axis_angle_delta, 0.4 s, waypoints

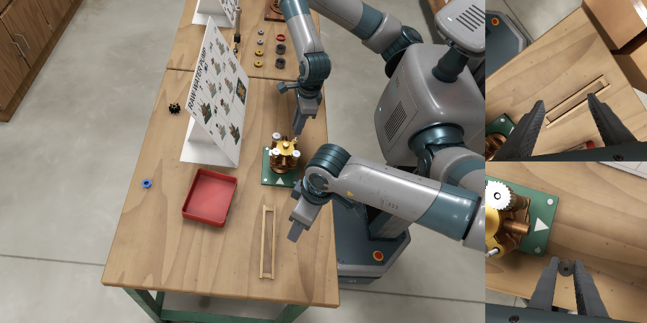R 413 2 73, 0 0 -100, 8 -100 0, 24. L 451 393 171, 0 0 -100, 51 86 0, 69. Base. Camera 630 733 944, -4 -56 -83, -100 -2 6

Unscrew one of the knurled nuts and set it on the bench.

right position: -0.2 -0.7 -5.8; rotation: -0.01 0.04 -1.00 10.7; gripper: 0.0
left position: 0.0 0.0 0.0
base: 0.0 0.0 0.0
